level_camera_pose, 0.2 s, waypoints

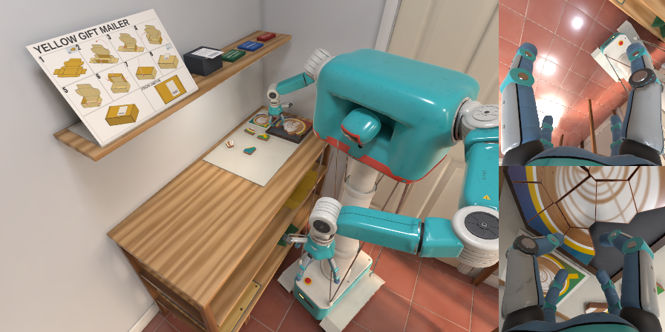R 121 921 1441, 10 99 14, -69 17 -70, 61, tips 0 -38 123, 37 0 123, 0 37 123, -37 0 123. L 158 755 421, 0 100 0, -64 0 77, 126, tips 0 73 123, 73 0 123, 0 -73 123, -73 0 123. Base. Camera 1797, -3 66 75, 100 5 0
R530730610510599514431517430061t500500500i500500500m500500500r500500500 L540689355500600500436500577126t500500500i500500500m500500500r500500500 B500500500

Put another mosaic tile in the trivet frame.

R522728606508599512428514432056t500502500i499500500m500498501r501500500
